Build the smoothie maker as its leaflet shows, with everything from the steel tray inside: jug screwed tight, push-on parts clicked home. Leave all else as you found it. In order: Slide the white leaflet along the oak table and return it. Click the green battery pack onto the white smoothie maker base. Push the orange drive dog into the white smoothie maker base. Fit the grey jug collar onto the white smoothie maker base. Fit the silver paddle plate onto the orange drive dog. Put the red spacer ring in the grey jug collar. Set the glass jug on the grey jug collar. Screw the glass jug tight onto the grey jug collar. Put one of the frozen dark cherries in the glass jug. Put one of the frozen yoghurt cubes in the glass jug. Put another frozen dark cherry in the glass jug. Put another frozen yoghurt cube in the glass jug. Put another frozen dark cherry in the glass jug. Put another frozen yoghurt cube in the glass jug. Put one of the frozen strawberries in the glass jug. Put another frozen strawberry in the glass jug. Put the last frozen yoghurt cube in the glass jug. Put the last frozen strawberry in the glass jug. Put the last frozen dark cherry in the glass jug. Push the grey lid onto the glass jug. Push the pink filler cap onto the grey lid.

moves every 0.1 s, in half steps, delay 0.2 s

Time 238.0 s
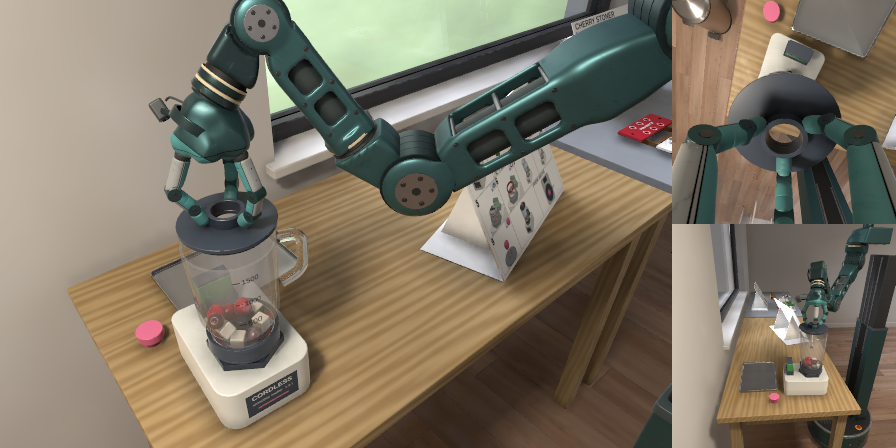C537 R462601392499600500589501546046t500469651i527516652m473516652e525590396

R500498500i479491492m520492492
Ri480492492m520492492
Ri480492492m520492492
R500504500i479492492m520492492
R500510500i479492492m520492492
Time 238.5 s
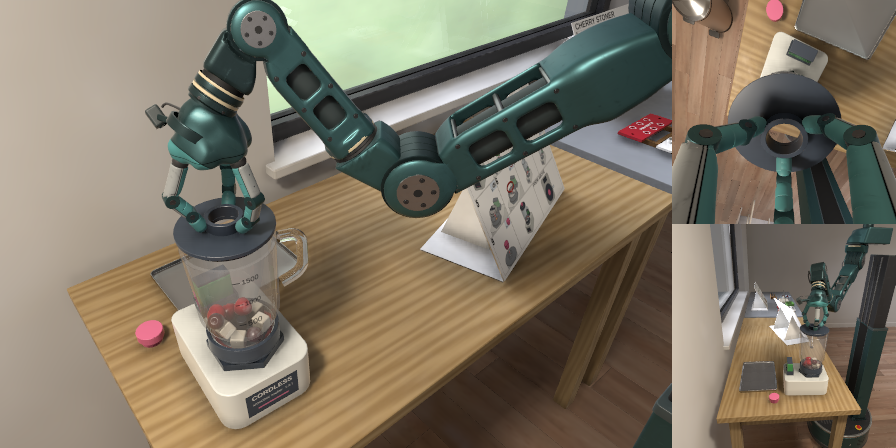C537 R461602391499600500588501547046t500469651i527516652m473516652e525590395

R500516500i479492492m521492492
R502518501i479492492m521492492
R502516501i479492492m521492492
R500512500i479492492m521492492
Ri479492492m521492491
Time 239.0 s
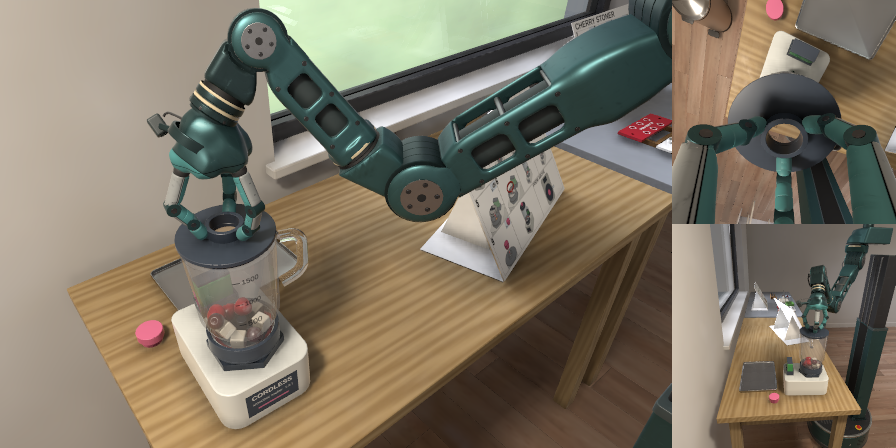C537 R461605391499600500588501547046t500469651i527516652m473516652e526591395

Ri479492492m521492491
Ri479492492m521492491
Ri479492492m521492492
R500500500i479492492m521492492
R500506500i479492492m521492492
R500514500i479492492m521492492
R500520500498500499500i479492492m521492492
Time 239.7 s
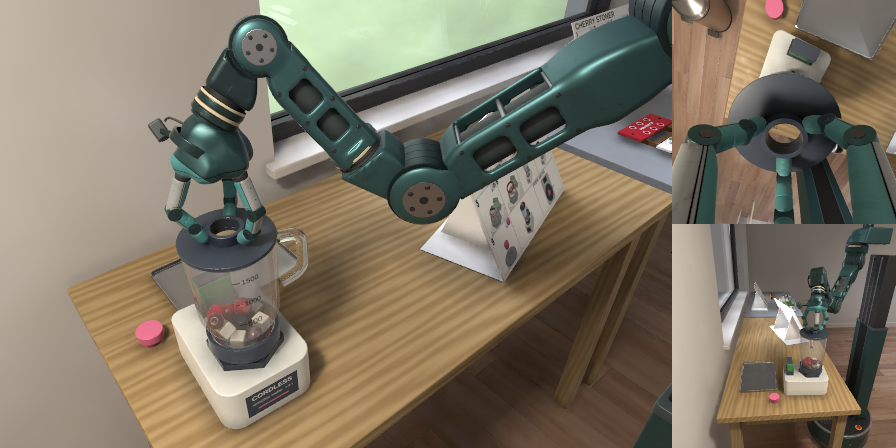C537 R461606391499600500588501547046t500470651i527516652m473516652e527592395

R500528500i479492492m520493492
R499530502i479492492m520493492
hold
hold
R497514500500500497500
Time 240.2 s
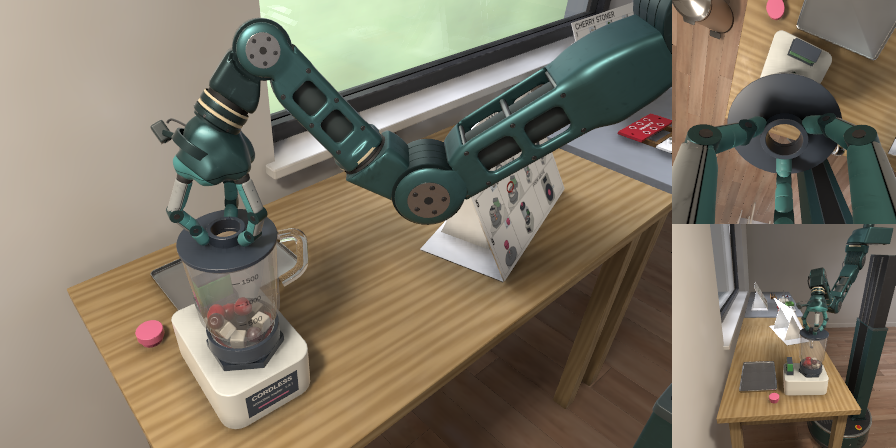C537 R461607391498600499588502547046t500470651i527516651m473516651e527593395

R497502500
R497496500
R500492500
hold
hold
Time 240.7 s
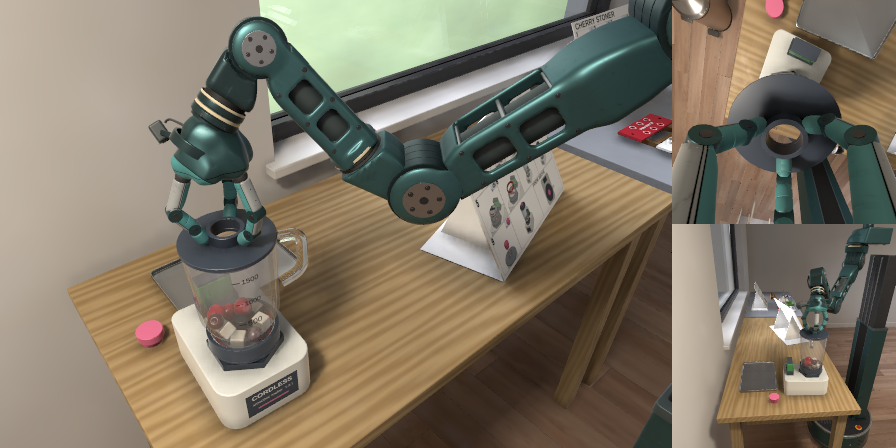C537 R461607391499600499588501547046t500470651i527516651m473516651e527593395

Rt500510496i485491494m515491494
Rt500503499i495497499m505497499
R500496500t500499500i501500500m499500500
Rt500499500i501501500
Rt500498500i501501500m499501500
Rt500498500i502501500m499501500
Rt500495500i504502500m496502500
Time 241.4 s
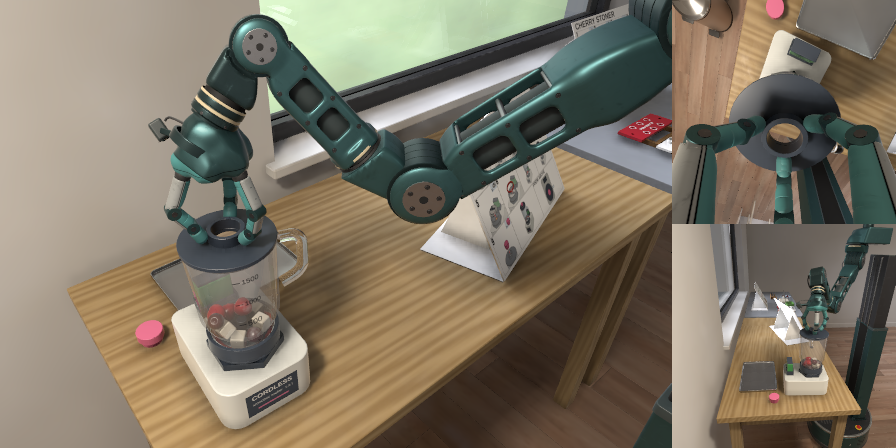C537 R461606391499600499588501547050t500468652i529517652m471517652e527592395

Rt500495500m496502500
Ri503502500
Rt500497501
hold
R500500500
R500498500
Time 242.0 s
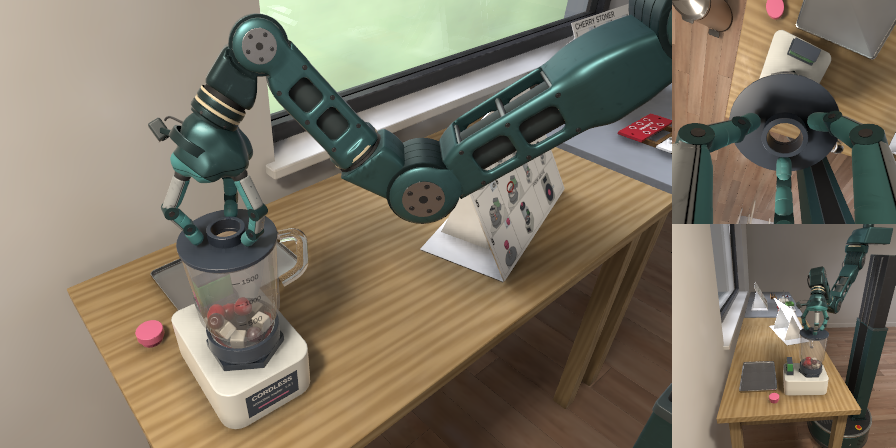C537 R461606391499600499588501547061t500461653i534519652m466519652e527592395

R500488500
R500476500i501500500m499501500
R496462499500496500500
R492456497501490498500
R488468496500486497500
R488486496500486497500
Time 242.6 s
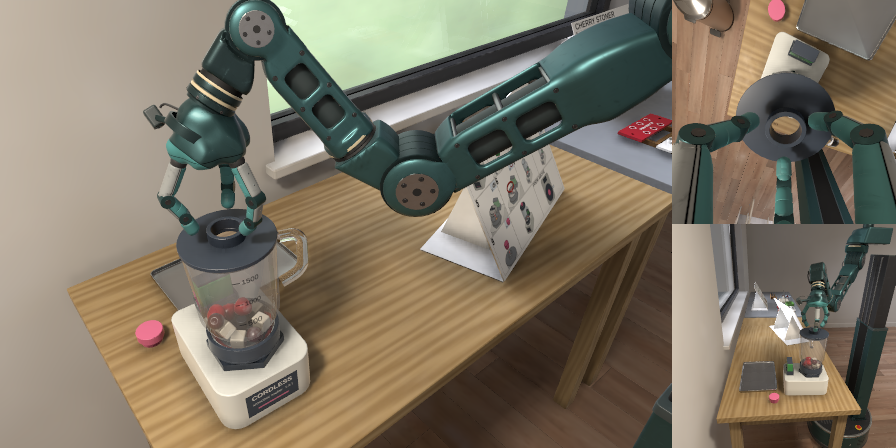C537 R461600391499600499587501549062t500461653i534520652m466520652e525590395

R491496498498490499500
hold
hold
hold
B503500500
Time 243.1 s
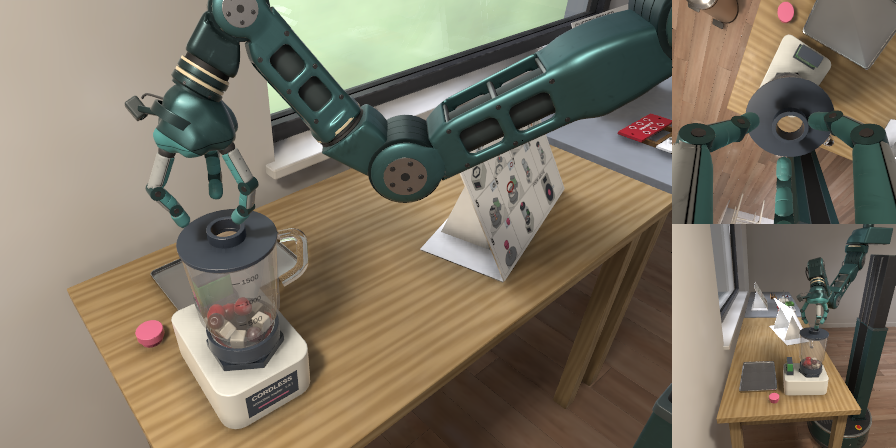C537 R458597390501600499583500556063t500461653i534520652m465520652e521584396

B514500501
R499502502 B528500502
B543500503
B553500504
B559500505
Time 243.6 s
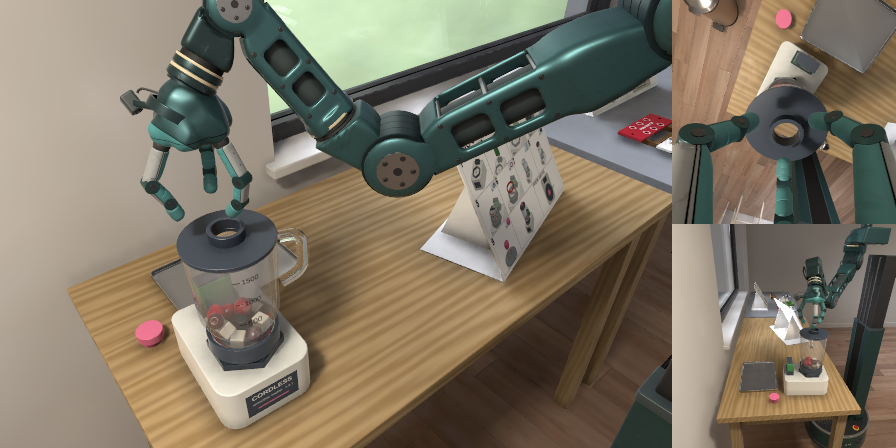C537 R455597394500600500583500556063t500461653i534520652m465520652e518585400

B561500505
B559500505
B552500505
B541500504
B528500502
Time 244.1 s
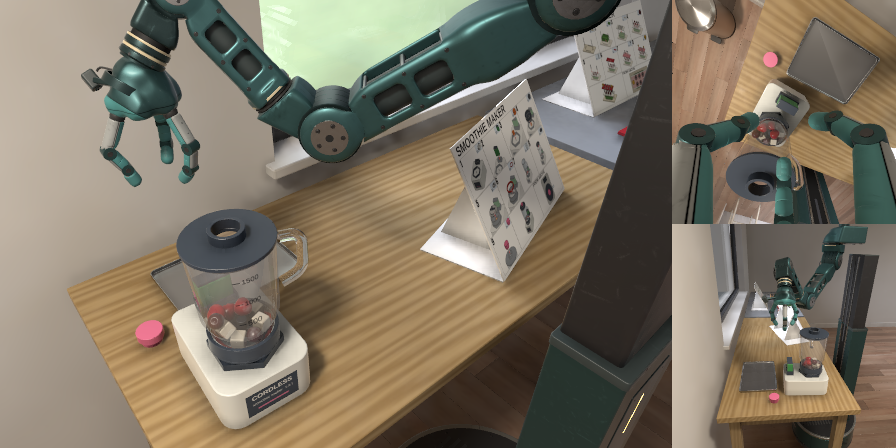C537 R434598418501600499582500557063t500461653i534520652m465520652e498585422

B512500501
hold
hold
hold
hold
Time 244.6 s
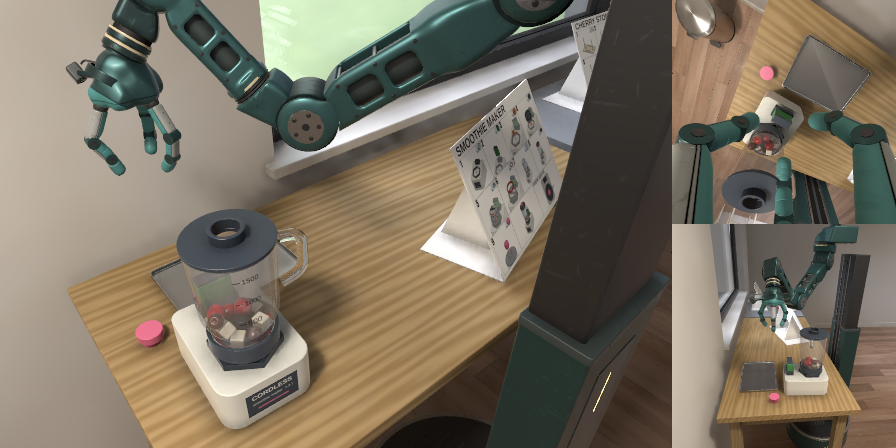C537 R427598424501600499582500558063t500461653i534520652m465520652e490585431

hold
hold
hold
hold
hold
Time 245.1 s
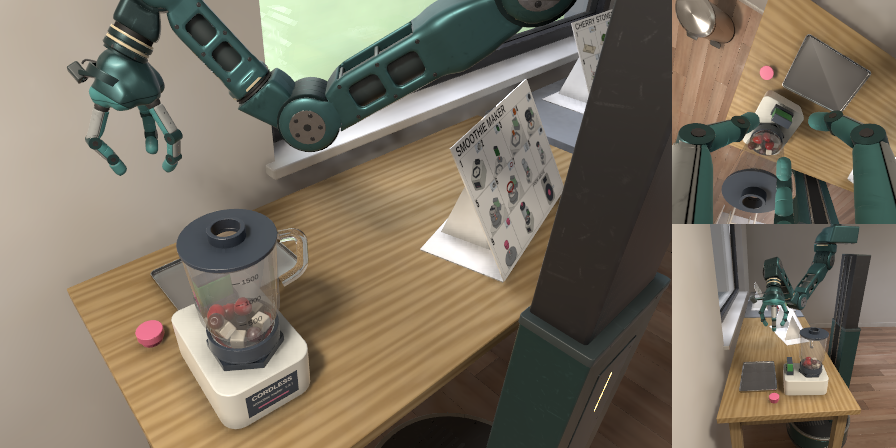C537 R427598424501600499582500558063t500461653i534520652m465520652e490585431

hold
R499504502
R498512503e500510500
R499524502e500524500
R501534498e500536500
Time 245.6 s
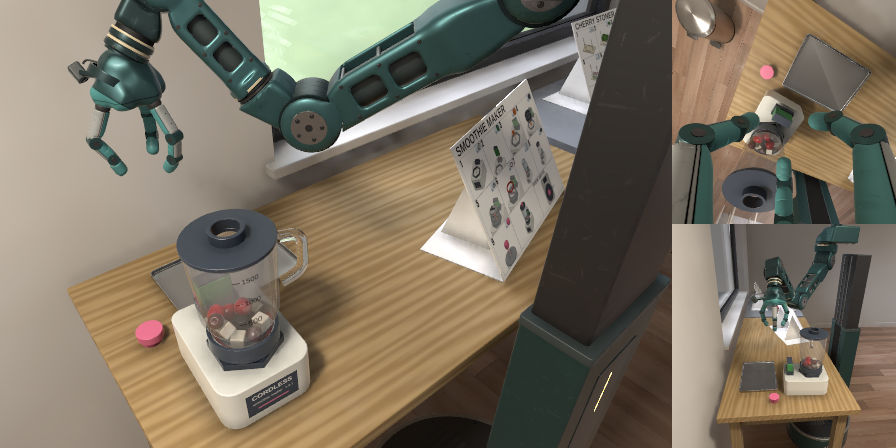C537 R428598423500600499582500558063t500461653i534520652m465520652e490585431

R501544498e503544500
R500552500e504548501
R500550503e503546500
R500542503e500542500
R500540500e500542500
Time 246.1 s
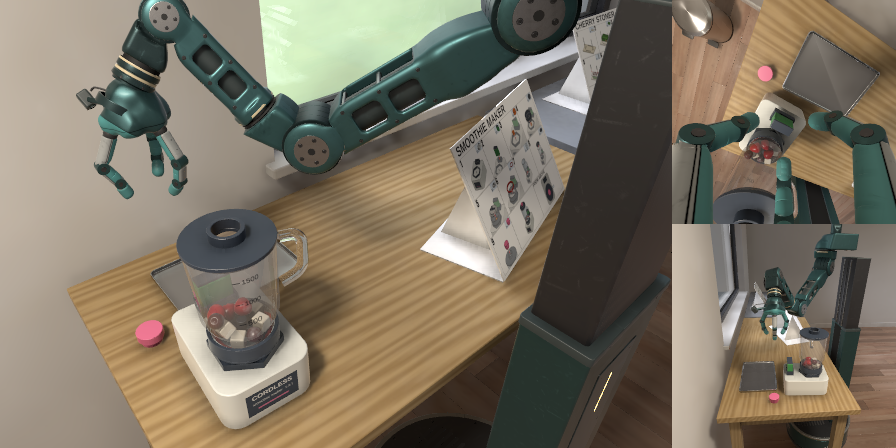C537 R428609423501600499582500558063t500461653i534520652m465520652e491594431

R501542498e500542500
R501538498e500540500
R500538500e500540500
R500540500e500540500
R500538500e500538500
